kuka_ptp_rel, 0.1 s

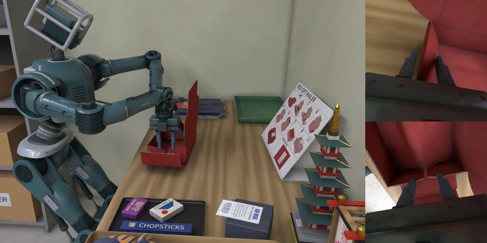R joints 86 28 -84 89 85 -92 -32, 505 -107 80, 4 1 -100, 100 3 4, 43. L joints 100 34 -117 111 48 -64 93, 528 129 41, 61 2 -79, 0 -100 -3, 39. Torso joints 315. Base. Camera 808 -1246 617, -19 92 -35, 98 20 -1

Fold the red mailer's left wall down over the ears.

R: GRIP(43.4)
L: PTP_REL {A1 -0.28, A2 0.55, A3 0.07, A4 0.14, A5 -0.39, A6 0.70, A7 0.14}
L: GRIP(36.2)
